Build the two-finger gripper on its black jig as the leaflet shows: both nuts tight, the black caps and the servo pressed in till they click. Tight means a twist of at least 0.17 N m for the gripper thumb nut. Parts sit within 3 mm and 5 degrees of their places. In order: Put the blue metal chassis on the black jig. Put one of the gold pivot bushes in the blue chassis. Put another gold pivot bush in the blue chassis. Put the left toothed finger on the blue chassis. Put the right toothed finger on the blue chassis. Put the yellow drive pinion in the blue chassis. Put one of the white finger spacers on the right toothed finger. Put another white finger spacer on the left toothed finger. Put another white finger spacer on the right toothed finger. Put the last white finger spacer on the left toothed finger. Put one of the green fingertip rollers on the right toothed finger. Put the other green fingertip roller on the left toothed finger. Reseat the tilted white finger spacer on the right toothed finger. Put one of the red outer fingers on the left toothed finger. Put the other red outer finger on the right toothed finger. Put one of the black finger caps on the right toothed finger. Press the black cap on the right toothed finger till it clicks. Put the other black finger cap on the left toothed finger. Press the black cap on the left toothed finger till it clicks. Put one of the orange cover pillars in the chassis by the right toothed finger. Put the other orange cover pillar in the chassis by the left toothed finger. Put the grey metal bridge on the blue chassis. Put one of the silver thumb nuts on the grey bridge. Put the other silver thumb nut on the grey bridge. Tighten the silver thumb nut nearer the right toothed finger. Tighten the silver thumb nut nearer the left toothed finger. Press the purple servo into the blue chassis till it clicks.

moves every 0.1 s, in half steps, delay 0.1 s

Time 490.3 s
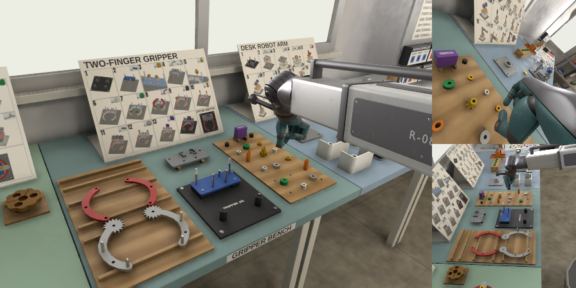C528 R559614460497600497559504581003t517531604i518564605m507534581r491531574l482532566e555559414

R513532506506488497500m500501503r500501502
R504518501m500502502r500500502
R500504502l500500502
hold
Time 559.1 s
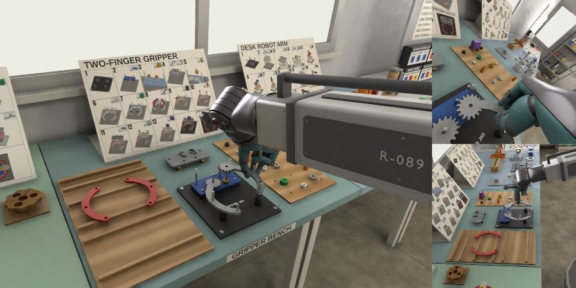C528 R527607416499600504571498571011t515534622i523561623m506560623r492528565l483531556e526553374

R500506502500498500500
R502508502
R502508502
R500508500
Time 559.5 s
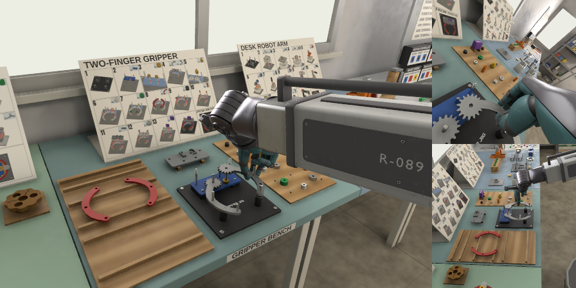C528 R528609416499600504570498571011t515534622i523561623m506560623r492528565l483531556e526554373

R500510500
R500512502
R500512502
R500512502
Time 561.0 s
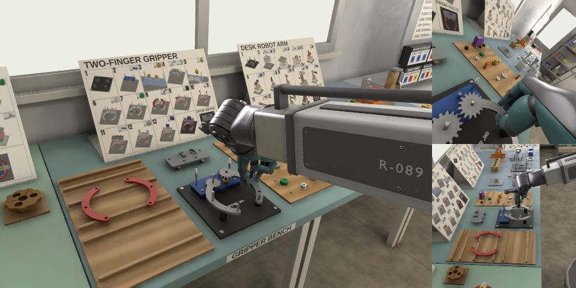C528 R527613416502600502570498571011t515534622i523561623m506560623r492528565l483531556e525558375

R499500504489498489500
R499502504491500493500
R498504502496500497500
R500506502
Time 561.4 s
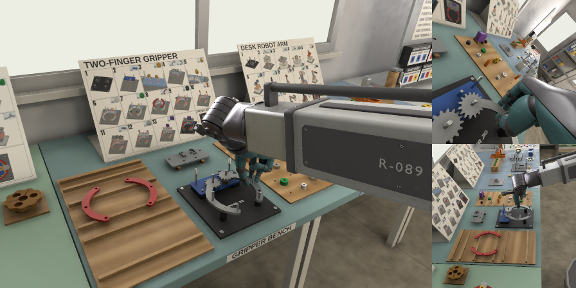C528 R527613416508600496569498572011t515534622i523561623m506560623r492528565l483531556e522558378

R500506502
R500506502
R500504502
R500504502
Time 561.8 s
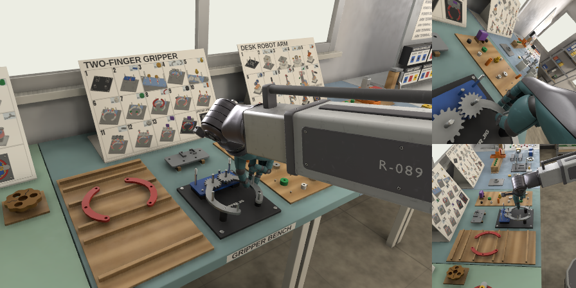C528 R527615416508600496569498572011t515534622i523561623m506560623r492528565l483531556e522559378

R500506502t499512496i500495499m499493497r499501498
hold
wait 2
R500500500t500506498i500498500m500496499r500500499
Rt501500500i499500500m501500500r500499500l501500500
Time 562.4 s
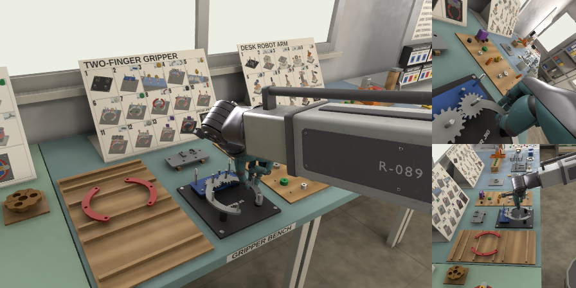C528 R527615416508600496569498572011t515534622i524561623m506560623r492529564l483531556e522560378

R500502502t500499500i500501500m500501500r500499500l501500500
Rr500500499l500500501
Rt500499499i500501500m499501499r500501500l500500501
Rt500499500i500501500l500500501
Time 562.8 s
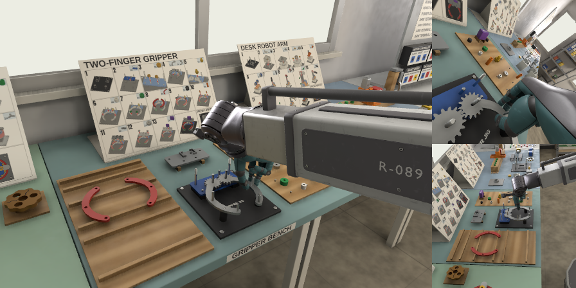C528 R527616416508600496569498572015t515532622i524563623m506562623r492528564l483531556e522560378

Rt500495500i500505500m500505500
Rt500494500i500506500m501506500r500500504l499501504
Ri500504500r499502509l500500506
Rt500498500l500500510
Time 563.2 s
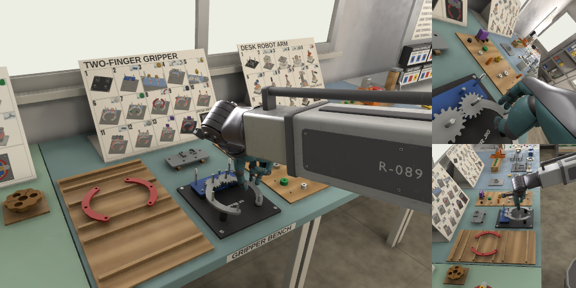C528 R527616416508600496569498572026t515527622i523568624m506567623r492529569l482532560e522560378

Rm500501500r499502508l500501507
Rr500501503l500501504
Rr500501503l500501502
Rl500501502
R500502500l500500504
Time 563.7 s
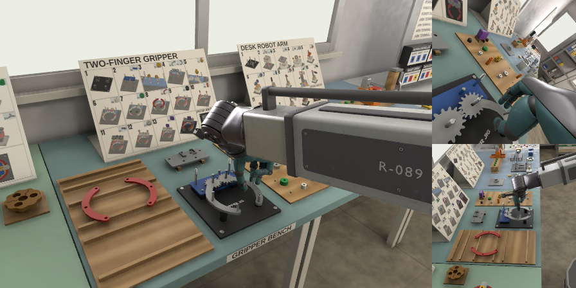C528 R527616416508600496569498572027t515526622i523568623m506568623r491531577l482532568e522560378

hold
Rl500500501
R502498502l500500501
R502488502500498500500
R500472502500494500500
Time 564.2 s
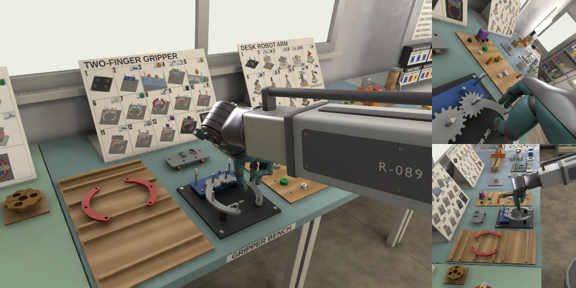C528 R527615416508600496569498572027t515526622i523568623m506568623r491532578l482532570e522559377

R501456506500486502500
R504440514500472502500
R510436529502460502500
R517440550503454504500
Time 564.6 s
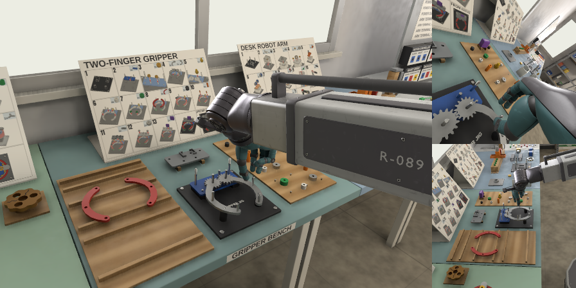C528 R528604418507600497557498582027t515526622i523568623m506568623r491532578l482532570e528549376

R525454569501452504500
R529472581501452504500
R530486587501452504500
R530494589501450506500
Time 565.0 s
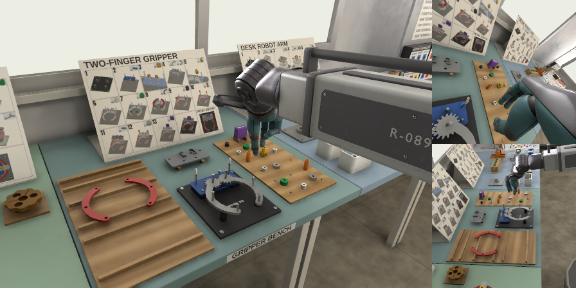C528 R533595434505600499523500597027t515526622i523568623m506568623r491532578l482532570e541543387

R530500589503450506500
R532504589503450504500
R532516587501452504500
R529532581499452504500
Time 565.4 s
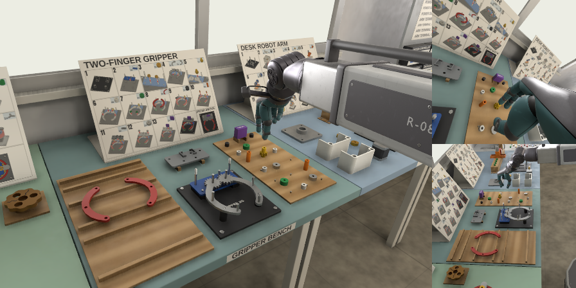C528 R539596453502600500485500599027t515526622i523568623m506568623r491532578l482532570e556544405

R523548566499454504500
R516560544499458504500
R509560523501466504500
R503550510501478504500
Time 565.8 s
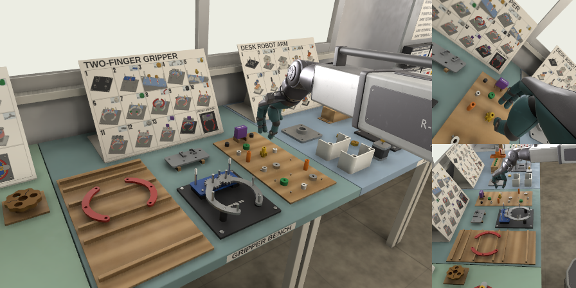C528 R543606465500600500453500588027t515526622i523568623m506568623r491532578l482532570e566554419

R503532504498488502500
R500514502
hold
R500502500
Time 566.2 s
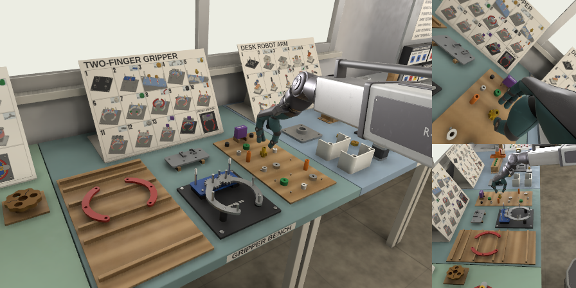C528 R543612466499600499446500584027t515526622i523568623m506568623r491532578l482532570e567558421

hold
hold
hold
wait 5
R498512500
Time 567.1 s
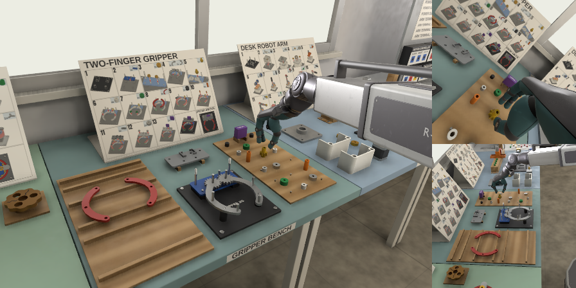C528 R543612465499600499446500584027t515526622i523568623m506568623r491532578l482532570e567558421

R496524501
R498526502
R500522502
R500512500
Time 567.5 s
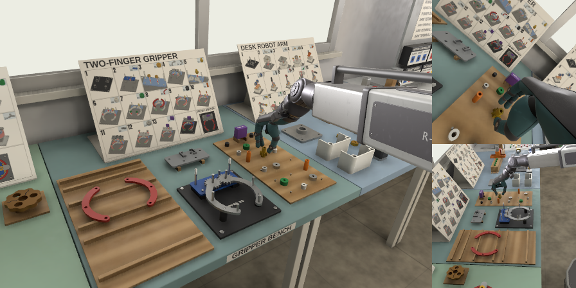C528 R543617466499600499446500584027t515526622i523568623m506568623r491532578l482532570e567562421

hold
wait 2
Rt500503500i500496500m500497500
Rt500505500i500494500m500496500
Rt500505500i500493499m500496500
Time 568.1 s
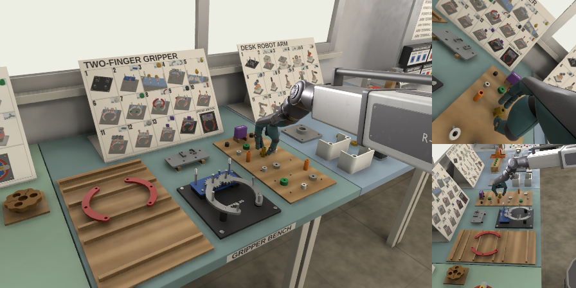C528 R543617465499600499446500584024t515528622i523566623m506567623r491532578l482532570e567562421

Rt500504500i500494499m500496500
Rt500504500m500496500
Rt500504500m500496500
Rt500504500i500498499m500496500
